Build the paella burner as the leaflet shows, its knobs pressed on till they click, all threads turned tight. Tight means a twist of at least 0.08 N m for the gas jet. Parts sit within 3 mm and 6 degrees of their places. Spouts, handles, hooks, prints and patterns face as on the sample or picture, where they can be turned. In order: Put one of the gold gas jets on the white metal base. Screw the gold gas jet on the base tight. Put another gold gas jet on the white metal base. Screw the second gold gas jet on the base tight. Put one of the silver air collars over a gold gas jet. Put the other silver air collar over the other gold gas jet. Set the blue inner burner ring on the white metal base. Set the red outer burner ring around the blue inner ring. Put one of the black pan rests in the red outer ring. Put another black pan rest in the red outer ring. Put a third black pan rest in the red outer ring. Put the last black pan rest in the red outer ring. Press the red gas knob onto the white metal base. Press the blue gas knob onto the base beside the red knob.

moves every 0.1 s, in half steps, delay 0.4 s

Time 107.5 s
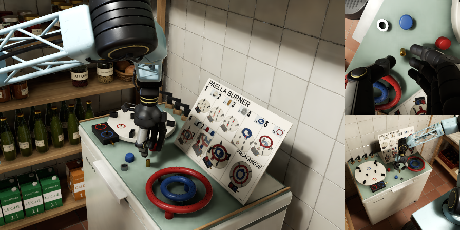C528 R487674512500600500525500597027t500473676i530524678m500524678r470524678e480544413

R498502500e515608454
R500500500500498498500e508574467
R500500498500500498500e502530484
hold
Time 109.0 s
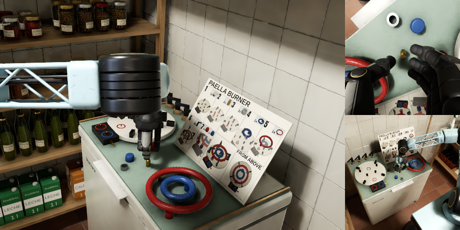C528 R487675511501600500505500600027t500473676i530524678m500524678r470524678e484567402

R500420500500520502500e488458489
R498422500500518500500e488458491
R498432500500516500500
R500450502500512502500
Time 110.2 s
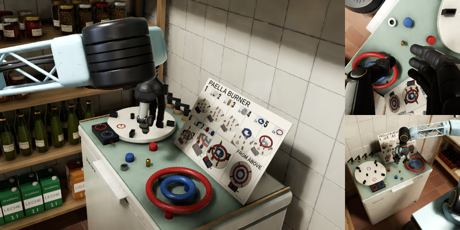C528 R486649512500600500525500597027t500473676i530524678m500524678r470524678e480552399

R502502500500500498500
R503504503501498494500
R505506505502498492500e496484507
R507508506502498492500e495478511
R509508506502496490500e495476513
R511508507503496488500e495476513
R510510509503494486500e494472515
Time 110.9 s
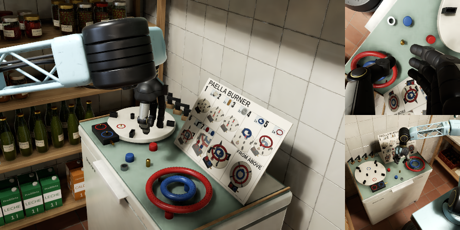C528 R487650512503600501524499597027t500473676i530524678m500524678r470524678e479551400

R512510511504494484500e492468517
R510510511504492482500e490464518
R510508511504490482500e490462518
R512508511504490482500e487456520
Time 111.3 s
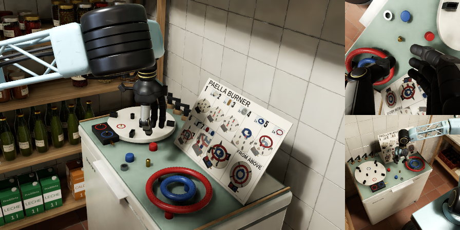C528 R489652514510599502522496598027t500473676i530524678m500524678r470524678e478546402

R510508511506488483500e485454521
R507508512506486483500e483452521
R506504510506484483500e480450522
R502504509508482483500e478450524
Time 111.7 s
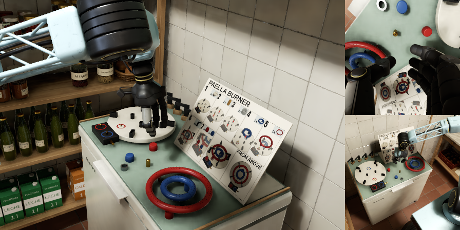C528 R492654516522597506515491599027t500473676i530524678m500524678r470524678e476538406

R500502510508480483500e476446523
R496502509508478485500e473446527
R492502508507476487500e471446528
R489502512507474489500e468446530
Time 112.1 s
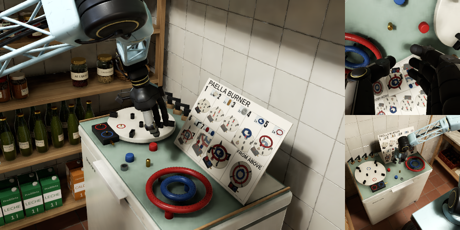C528 R494655518532594513503486599027t500473676i530524678m500524678r470524678e473528411

R488502518509468490500e469446538
R487506530509462490500e471452545
R488508540508458492500e476460548
R487512546508456494500e482472551
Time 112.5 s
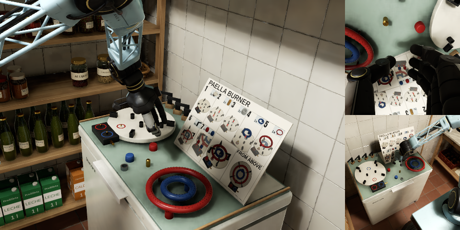C528 R492656521538589525483481597027t500473676i530524678m500524678r470525678e467518417

R489512547507454497500e484476552
R484514543504454499500e485480554
R484514535500458500500e485482556
R480518526498460501500e484484558
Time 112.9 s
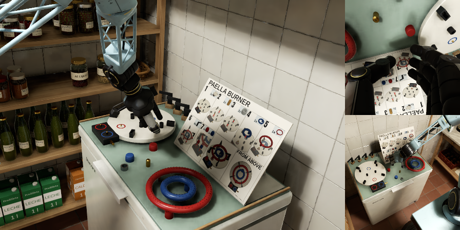C528 R490657528535586538458478588027t500473676i530524678m500524678r470525678e462510426

R484516517495464503500e480482557
R484514508493468503500e479482557
R485512501489472504500
R487510495487474503500
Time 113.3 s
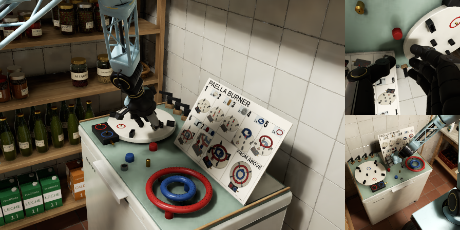C528 R486660536522585548434477571027t500473676i530524678m500524678r470525678e459506437

R491508488485476503500
R492508482483476502500
R495506478481478502500e472482549
R496504474481480504500
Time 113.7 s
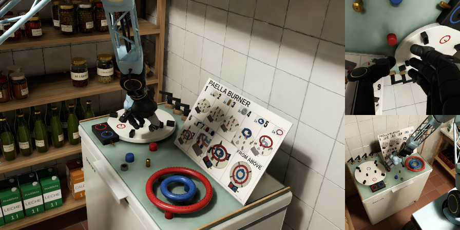C528 R483663536510589545421480557027t500473676i530524678m500524678r470525678e455503448

R500500467479482501500
R504496466479482501500
R504494466479484501500e470486538
R508494465479486501500e476490531
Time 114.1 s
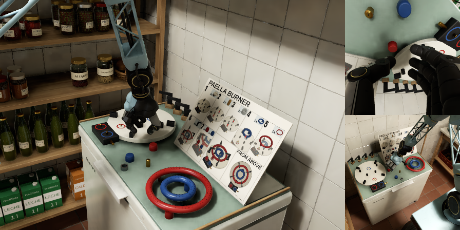C528 R481665531501594534412485545027t500473676i530524678m500524678r470525678e451500456

R513492464480488499500e475490529
R512488468480490497500e475488529
R509488471480490497500e477490528
R511488472482492498500
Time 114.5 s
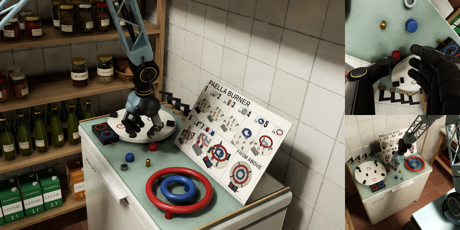C528 R483664523498598521408490537027t500473676i530524678m500524678r470525678e445497463

R513488472484494498500
R512488476486496497500
R509488479488496497500
R508492483490496498500
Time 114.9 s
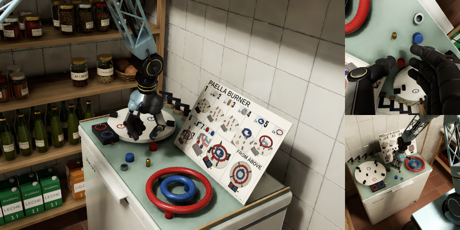C528 R485662517498600509405496532027t500473676i530524678m500524678r470525678e441495467

R507492487
R504496491496498499500
R503496497
hold
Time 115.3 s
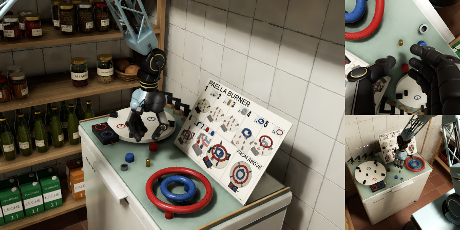C528 R487660513500600502404499530027t500473676i530524678m500524678r470525678e438494470

R500500502498500500500
hold
hold
R500508498
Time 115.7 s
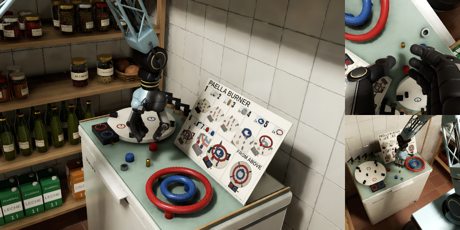C528 R487659512500600501404500529027t500473676i530524678m500524678r470525678e437493471

R500518498
R499536498
R498550500
R498560500
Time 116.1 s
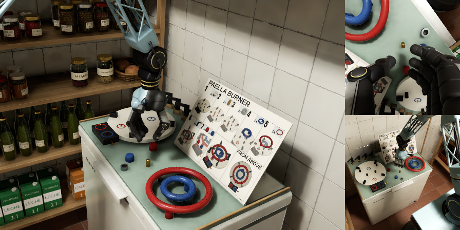C528 R487659512500600500404500529027t500473676i530524678m500524678r470525678e437494472

R500558500
R499546498
R499530498502500500500
hold
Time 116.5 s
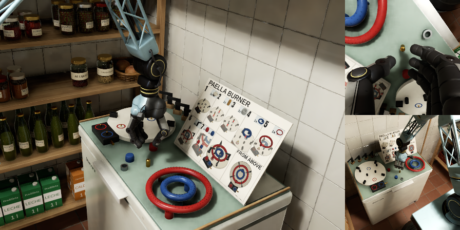C528 R487670512500600500404500529027t500473676i530524678m500524678r470525678e442499475

hold
hold
hold
R500500500
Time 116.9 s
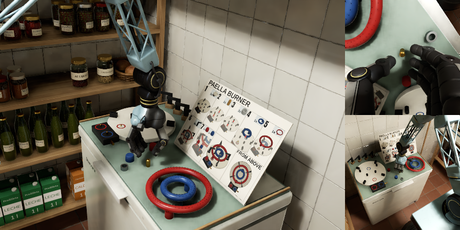C528 R487675512500600500404500529027t500473676i530524678m500524678r470525678e446504476

R500504500
R500506500
R500516500498500500500
R500528500
R500538500
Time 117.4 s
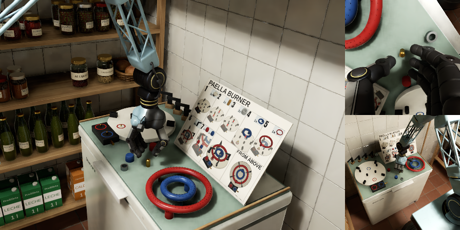C528 R487675512500600501404500529027t500473676i530524678m500524678r470525678e446504476

R500540500
R500534500
R500522502
R500510500
